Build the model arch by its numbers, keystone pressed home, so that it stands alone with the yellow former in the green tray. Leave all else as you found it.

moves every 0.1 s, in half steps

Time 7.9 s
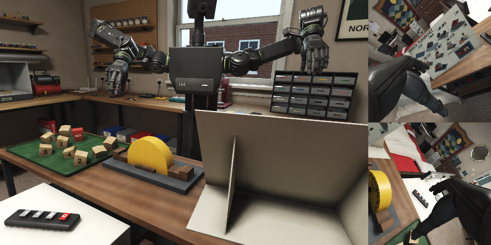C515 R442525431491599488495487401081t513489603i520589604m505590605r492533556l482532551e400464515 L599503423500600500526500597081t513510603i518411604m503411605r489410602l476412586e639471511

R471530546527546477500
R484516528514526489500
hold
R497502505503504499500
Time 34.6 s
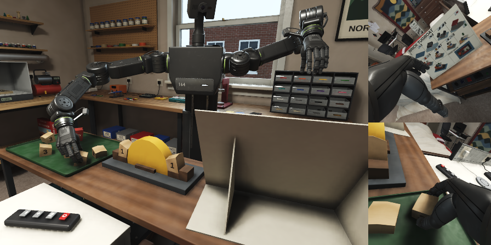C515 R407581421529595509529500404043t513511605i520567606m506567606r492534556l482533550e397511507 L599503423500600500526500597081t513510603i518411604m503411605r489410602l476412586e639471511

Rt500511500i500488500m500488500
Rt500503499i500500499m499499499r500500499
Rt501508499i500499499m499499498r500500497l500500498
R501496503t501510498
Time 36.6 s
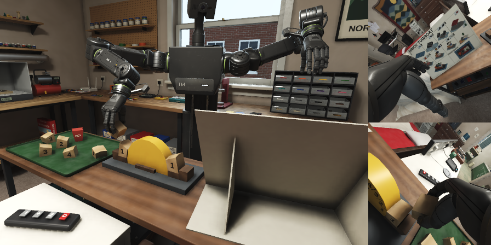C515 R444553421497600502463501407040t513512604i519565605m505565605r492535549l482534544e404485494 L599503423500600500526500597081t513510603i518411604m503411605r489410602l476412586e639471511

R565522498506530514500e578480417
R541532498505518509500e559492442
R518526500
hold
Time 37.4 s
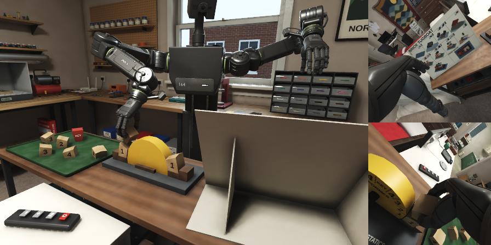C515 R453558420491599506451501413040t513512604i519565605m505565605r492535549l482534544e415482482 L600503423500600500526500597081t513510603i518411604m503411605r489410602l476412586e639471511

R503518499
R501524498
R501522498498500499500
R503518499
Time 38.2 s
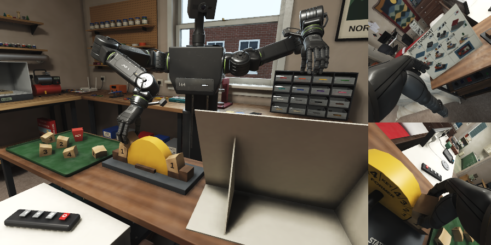C515 R453563419491599505451500413040t512512604i519565605m505565605r492535549l482534544e415486481 L600503423500600500526500597081t513510603i518411604m503411605r489410602l476412586e639471511

hold
Rt500504500i500498500m500498500
R499498502t501500500i500500501m500499500
R499496502t500499500i500501500m500501500
R499492502t500499500i500502500m500502500
R499476502t500498500i500502500m500503500
R496458505t500497500i500503500m500503500
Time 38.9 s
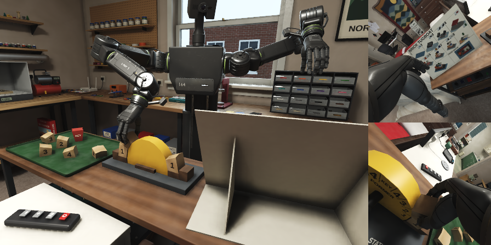C515 R453561419491599505451500413044t512510604i519567606m505567605r492535549l482534544e415485481 L600503423500600500526500597081t513510603i518411604m503411605r489410602l476412586e639471511

R481436515500496500500t500492500i500508500m500509500r500500502l500500501e480462528
R462424528500490500500i500508500r500498503e459454553
R435436548502482501500t500496500r500498503l501498503e438464579
R411456564502474501500r500499503l501498503e420480606
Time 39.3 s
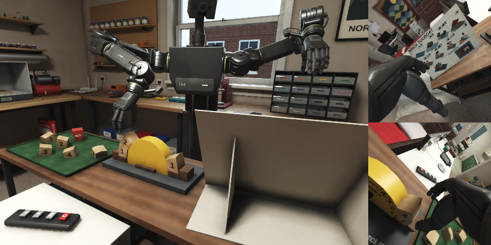C515 R449551423490599505455500411060t512503604i520575606m505575605r492533552l482533546e410479489 L600503423500600500526500597081t513510603i518411604m503411605r489410602l476412586e639471511

R397478575502468501500
R393490579500466500500e411528644
R390498580500466500500r500500501l500500501e419548654
R390502580499466502500r500500501l500500501e434562659
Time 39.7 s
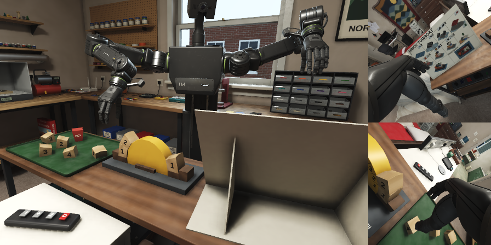C515 R432548435489599503472500404060t512503604i520575606m505576605r492533554l482532548e395482511 L599503423500600500526500597081t513510603i518411604m503411605r489410602l476412586e639471511

R390504580501466503500l500500501e450566663
R391506579501466503500r500501501
R401512572501472503500l500500501
R415516561499478502500
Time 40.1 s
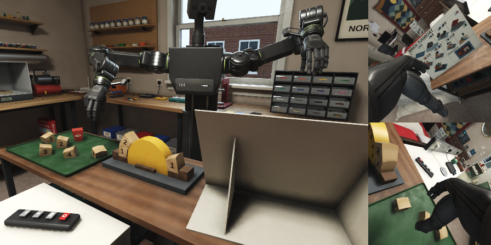C515 R414549447488599501490500400060t512503604i520575606m505576605r492534555l482532549e389492537 L599503423500600500526500597081t513510603i518411604m503411605r489410602l476412586e639471511

R444514542499486502500l500501501
R471506524
hold
hold
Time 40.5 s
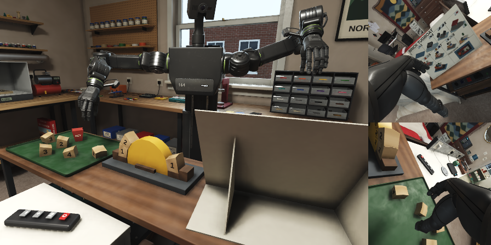C515 R407551452487599500497500400060t512503604i520575606m505576605r492534555l482533550e389496546 L599503423500600500526500597081t513510603i518411604m503411605r489410602l476412586e639471511

hold
hold
B504499500
B515496501
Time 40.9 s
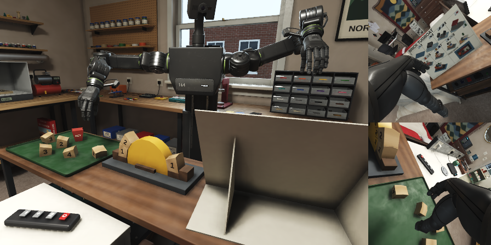C515 R407551452487599500497500400060t512503604i520575606m505576605r492534555l482533550e389496546 L599503423500600500526500597081t513510603i518411604m503411605r489410602l476412586e639471510

B528494502
B535492503
R494508488503500499500 B531493502
B517496501
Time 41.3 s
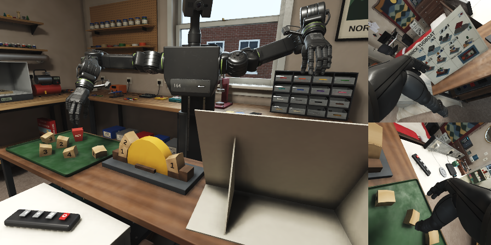C515 R401551439487599501497500400060t512503604i520575606m505576605r492534555l482533550e382496533 L593504410500600501525499597081t513510603i518411604m503411605r489410602l476412586e633471500

R504494511
hold
hold
hold
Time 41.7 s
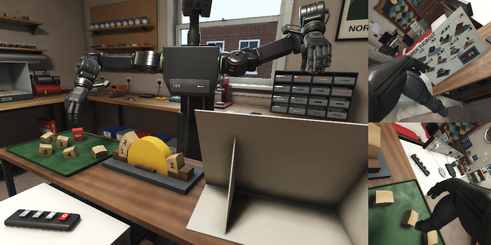C515 R401550440487599500497500400060t512503604i520575606m505576605r492534555l482533550e382497533 L594502412500600499525501597081t513510603i518411604m503411605r489410602l476412586e633471500

hold
hold
hold
hold
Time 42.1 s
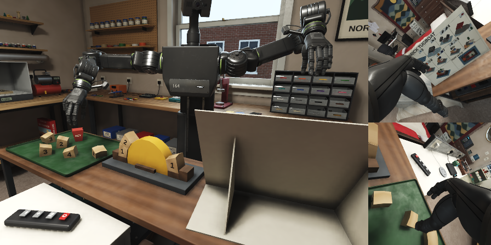C515 R400551438487599501497501400060t512503604i520575606m505576605r492534555l482533550e382496532 L593503410500600500525500597081t513510603i518411604m503410605r489410602l476412586e633471499

hold
hold
hold
R482502514500496500500
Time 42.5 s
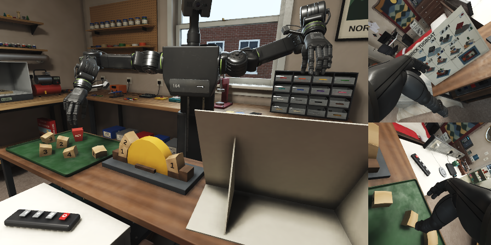C515 R401551439487599501497500400060t512503604i520575606m505576605r492534555l482533550e382496532 L593503410500600500525500597081t513510603i518411604m503410605r489410602l476412586e633471499

R461504530500490500500
R437518547500484500500
R421532558499476502500
R412546562499472502500
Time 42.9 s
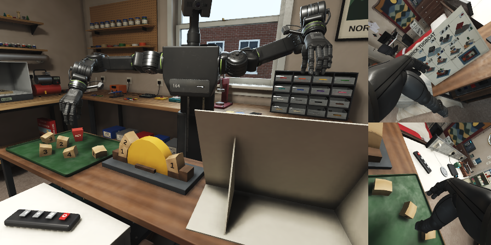C515 R392553445487599500505501400060t512503604i520575606m505576605r492534555l482533550e383500541 L593503411500600500525500597081t513510603i518411604m503410605r489410602l476412586e633471499

R409552565499472502500
R409554565499472502500
R411556564499472502500
R422554556499476502500
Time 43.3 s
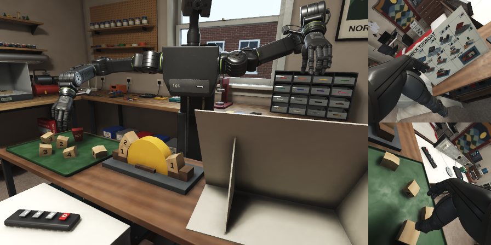C515 R378562455487599497521500402060t512503604i520575606m505576605r492534555l482533550e386504550 L593503410500600500525500597081t513510603i518411604m503410605r489410602l476412586e633471499

R436548545499482502500
R460532527
hold
R495506506
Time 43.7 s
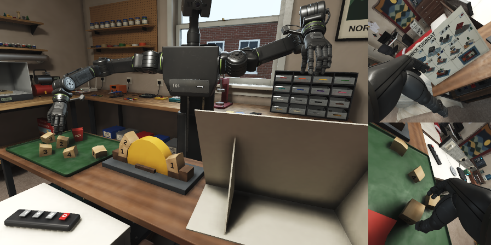C515 R369569461487599496529500404060t512503604i520575606m505576605r492534555l482533550e387505552 L593503410500600500525500597081t513510603i518411604m503410605r489410602l476412586e633471499

hold
hold
hold
R499520502499498502500t500501500i500501500
R498542504t501506501i500499500m500498500l500500499
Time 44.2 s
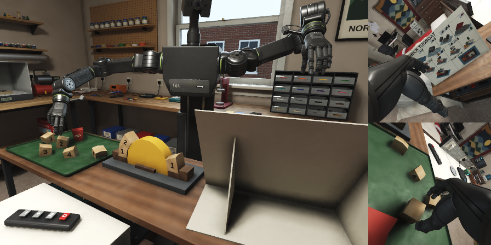C515 R369570461487599496529500404060t512503604i520576606m505576605r492534555l482533550e387505552 L593503410500600500525500597081t513510603i518411604m503411605r489410602l476412586e633471499

R498554504t500503500l501500500e491488478
R501552503t500502500i500501500m500499500e490484475
R501542503t500506500i500498500m500497500r500500499l500500499e491484478
R502532501t500499500i500501500m500499500r500500501l500499500
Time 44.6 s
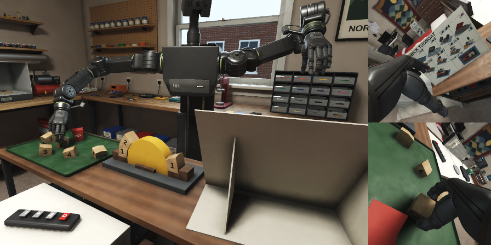C515 R369578461486599496530500405054t513507605i520575606m505574605r492534555l482533550e385503548 L593503410500600500525500597081t513510603i518411604m503410605r489410602l476412586e633471499

Rt500504500i500498500m500497500r500500499l500500499
R502508501t500497500i500498500m500500499r500500501l500500501
Rm500500499
Rm500501500
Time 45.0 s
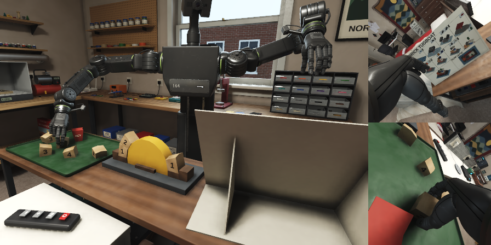C515 R369581461486599496530500405053t512507605i519573606m505572605r492534556l482533550e385502547 L593503410500600500525500597081t513510603i518411604m503411605r489410602l476412586e633471499

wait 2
Rt500505500i500496500m500494500
Rt500510500i500490500m500489500
Rt500511500i500489500m500488500
Rt500511500i500489500m500488500
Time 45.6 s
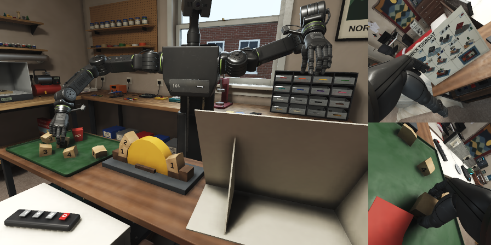C515 R369581461486599496530500405041t512512605i520565606m505565606r492534556l482533550e385502547 L593503410500600500525500597081t513510603i518411604m503411605r489410602l476412586e633471499

Rt500502499i500500499m500499499
Rt501507499i500499499m500499499r500500498l500500498
R499496502t501509498l501500498
R499488502t501509499i500496500m500496499r500500497l501500498
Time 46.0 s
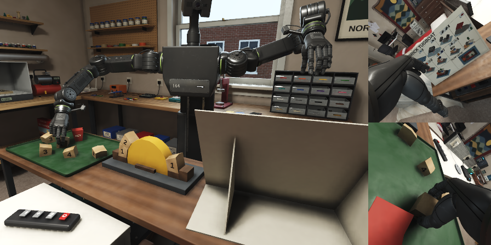C515 R369581461486599496530500405041t513512605i520565605m505565605r492534554l482533549e385502547 L593503410500600500525500597081t513510603i518411604m503410605r489410602l476412586e633472499

R505476498t500508499m500495499l501500498
R516462494r500500498l500500498
R536452484499492502500
R563448470499482502500r500500498l500500498
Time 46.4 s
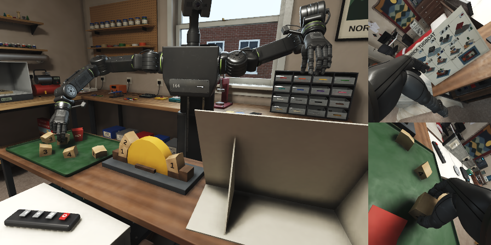C515 R371576460486599495531500405040t513512604i520565606m506565605r492534552l482533547e385502548 L593503410500600500525500597081t513510603i518411604m503411605r489410602l476412586e633471499

R583448462498470504500
R589452458497462505500r500500498l500501498
R589458458497456507500
R588462460497452507500
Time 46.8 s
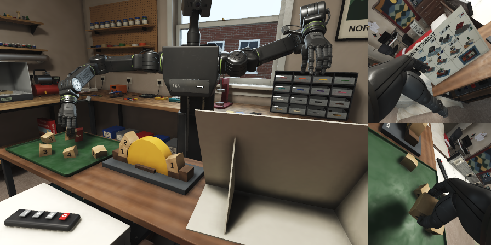C515 R385568453484598492548500412040t513512604i520565606m506565605r492534550l482534545e385501546 L593503410500600500525500597081t513510603i518411604m503410605r489410602l476412586e633471499

R586464459495452506500r500501499l500501499
R585464461495450506500
R585464461493450505500
R587466462493450505500
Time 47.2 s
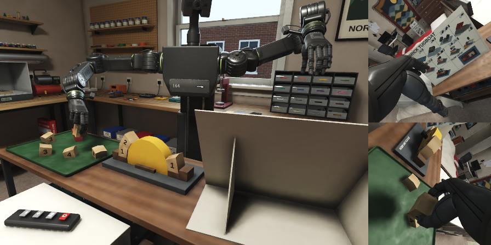C515 R398562446483597484570501429040t513512604i520565606m506565605r492535549l482535544e383500539 L593503410500600500525500597081t513510603i518411604m503411605r489410602l476412586e633471499

R588466460491452505500r499501499
R587468462492452503500
R585468461492452503500e495482431 Le500500500
R585468461492450503500
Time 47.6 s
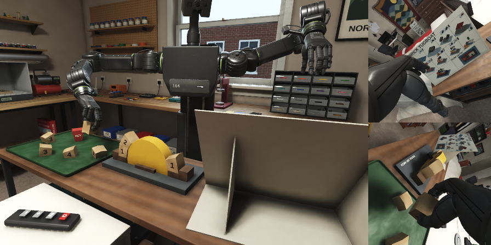C515 R413557439486596476587500451040t513512604i520565606m506565605r491535548l482535544e382498529 L593503410500600500525500597081t513510603i518411604m503410605r489410602l476412586e633471499

R585468461492450503500
R584468460492452503500
R584468459490452502500
R584468459491452500500
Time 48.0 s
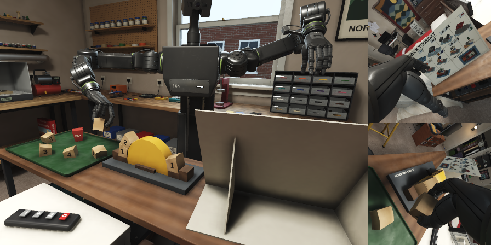C515 R427552431492595469597501477040t513512604i520565606m506565605r491535548l482535544e382495516 L593503410500600500525500597081t513510603i518411604m503411605r489410602l476412586e633471499

R586468459491450500500e518482416
R585470461491450500500 Le500500500
R586470459491452500500
R584472459490452497500
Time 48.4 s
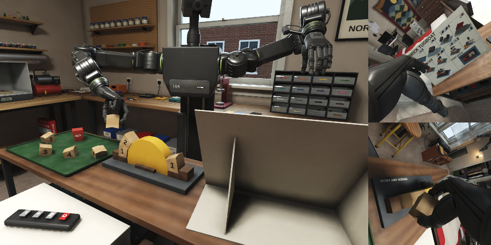C515 R441547424501593463600501505040t513512604i520565606m506565605r491535548l482535544e386492501 L593503410500600500525500597081t513510603i518411604m503410605r489410602l476412586e633472499

R586476459490452497500
R584476459490452497500
R586478459490452497500
R586480459491452496500
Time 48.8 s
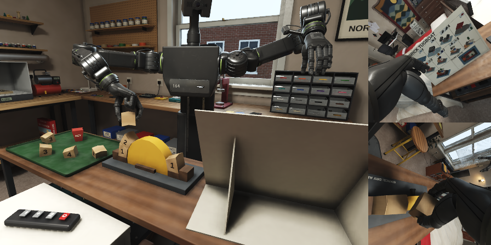C515 R455543416513591461595501532040t513512604i520565606m506565605r491535548l482535544e392492487 L593503410500600500525500597081t513510603i518411604m503411605r489410602l476412586e633471499

R587482458491452496500
R587486458492450494500e569512413
R587492458492450494500e577512413
R587498458492452494500e586514415
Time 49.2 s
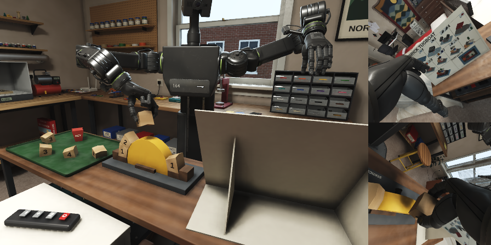C515 R470541409526589463582500557040t513512604i520565606m506565605r491535548l482535544e403494472 L593503410500600500525500597081t513510603i518411604m503411605r489410602l476412586e633471499

R585506457492452494500e593524418
R583518456492452494500e601528424
R576538461495454493500e606536431
R567562466495456493500t501508499
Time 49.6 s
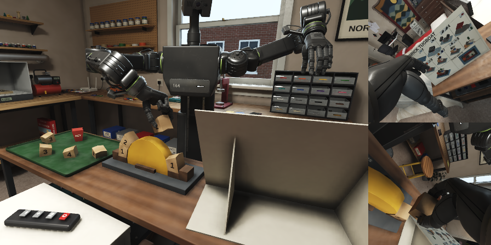C515 R484544401539587468563500577040t513512604i520565606m506565605r491535548l482535544e418498459 L594503410500600500525500597081t513510603i518411604m503411605r489410602l476412586e633471499

R549578477495464496500
R528578489495476496500
R510562498496488498500
R498536504
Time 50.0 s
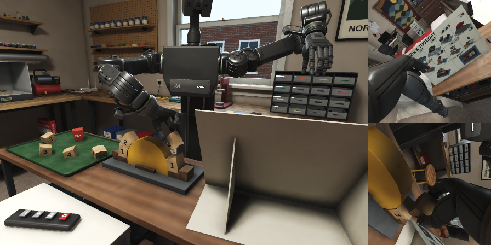C515 R491557398546585474549500587040t513512604i520565606m506565605r491535548l482535544e431507454 L594503410500600500525500597081t513510603i518411604m503411605r489410602l476412586e633471499

hold
R498504504
hold
hold
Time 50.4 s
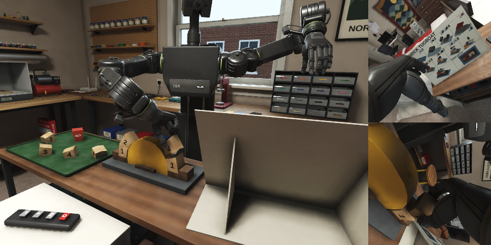C515 R491558398546585474549500587040t513512604i520565606m506565605r491535548l482535544e431508454 L593503410500600500525500597081t513510603i518411604m503410605r489410602l476412586e633471499

R496508505500498500500
R493516505
R493520505499496497500e504506500
R493518505
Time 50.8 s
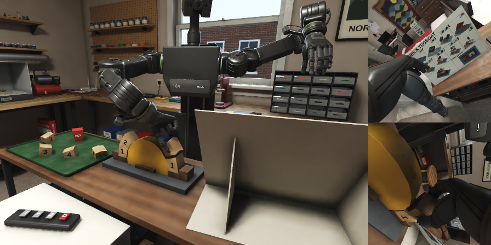C515 R490560399547585474548500588040t513512604i520565606m506565605r491535548l482535544e431509454 L593503410500600500525500597081t513510603i518411604m503410605r489410602l476412586e633471499

R496514505
R496512505500498500500
hold
hold
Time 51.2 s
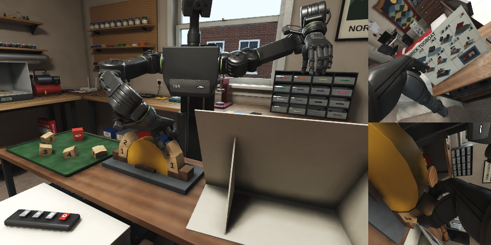C515 R490562399547584475547500588040t513512604i520565606m506565605r491535548l482535544e431509454 L593503410500600500525500597081t513510603i518411604m503410605r489410602l476412586e633471499

hold
Rt500506500m500496499
R499498502t500502500i500499500m500499500
R499496502t500499500i500501500m500501500
R499492502t500499500i500502500m500502500
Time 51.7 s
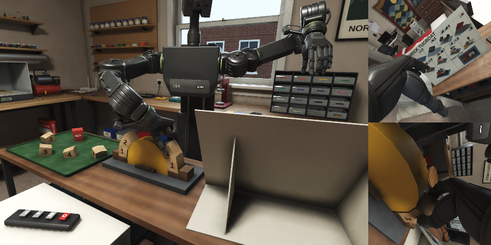C515 R490562399547584475547500588042t513511605i520566606m506565606r491535548l482535544e431509454 L593503410500600500525500597081t513510603i518411604m503410605r489410602l476412586e633471499

R499474502t500498500i500502500m500502500
R496452505500502500500t500498500i500503500m500503500e488466501
R480430515499510502500t500495500i500506500m500506500r500500501l500500501e460450510
R461420526501518503500t500492500i500509500m500509500l500498502e432442527
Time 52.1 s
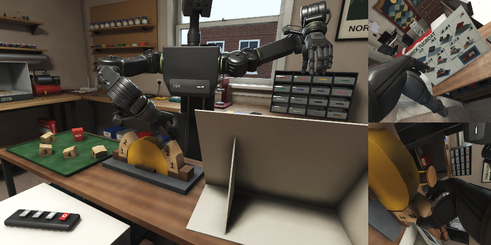C515 R489556399547585474548500588049t513508605i520570606m506569606r491535548l482535544e429505454 L594503410500600500525500597081t513510603i518411604m503411605r489410602l476412586e633471499

R447434532505530504500t500494500r500499505l501498503
R443456535506540505500l501498503
R446476534507546508500r500500503
R449486531507548508500r500500502l500500501
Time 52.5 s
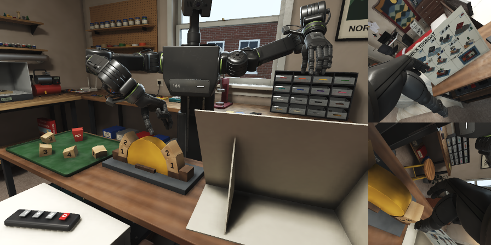C515 R480548404538587467565500576061t513502605i520576606m506576606r491534553l482532547e414498462 L593503410500600500525500597081t513510603i518411604m503410605r489410602l476412586e633471499

R453490528508548506500l500500501e439474548
R453494528508548506500r500500502l500500501e446472547
R453496528509548504500l500500501e451472547
R453498528509548504500l500500501
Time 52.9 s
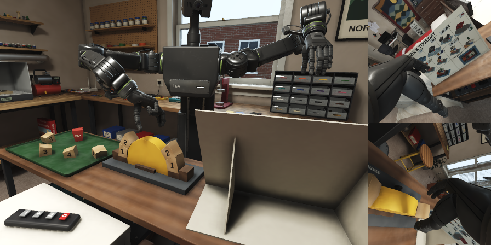C515 R472547408524590463583500555062t513502605i520577606m506576605r491534555l482532549e405493470 L594503410500600500525500597081t513510603i518411604m503411605r489410602l476412586e633472499

R453498528509548504500r500499501
R454500527509550504500l501501501
R454500527512550503500
R454500527510548503500
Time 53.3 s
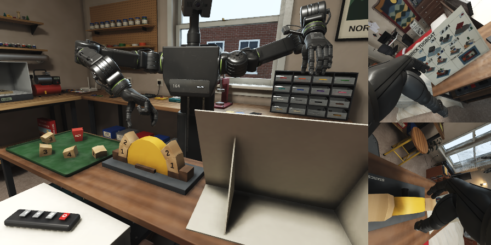C515 R464547412511592463595500530062t513502605i520577606m506576605r491534556l482533550e398490479 L593503410500600500525500597081t513510603i518411604m503411605r489410602l476412586e633471499

R452502526511548501500e470474548
R452502526511548501500
R452502526511550501500
R454502527511550501500
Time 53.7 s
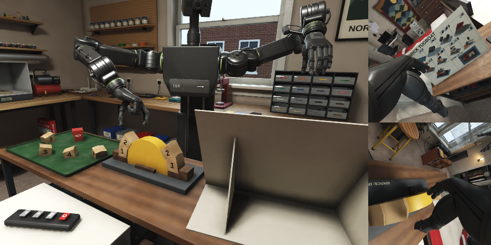C515 R456547416501594467600500502062t513502605i520577606m506576605r491533556l482533550e393485487 L593503410500600500525500597081t513510603i518411604m503410605r489410602l476412586e633471499

R454504527512548499500
R455504525512548499500
R453504524510548498500e481496544
R453504524510550498500e477510547
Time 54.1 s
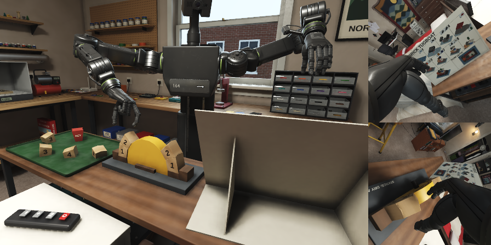C515 R448548420493596474597500475062t513502605i520577606m506576605r491533556l482533550e390482494 L593503410500600500525500597081t513510603i518411604m503410605r489410602l476412586e633471499

R452504526511550496500e476520550
R452504526511550496500e479520548
R452506526509548495500e481516549
R453506524509548495500e481514549
